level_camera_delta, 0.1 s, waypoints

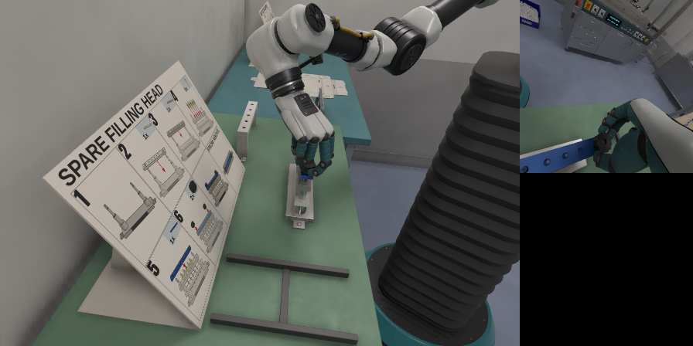R 111 334 497, 1 100 0, 65 -1 -76, 23, tips 15 28 125, 24 66 125, 7 65 125, -10 40 64, -21 39 57. Base. Camera 470, 3 59 81, 100 -6 0

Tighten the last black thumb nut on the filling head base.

R501500500501562500484t501515496i499492498m499493497r500500496l501500496 B500500500
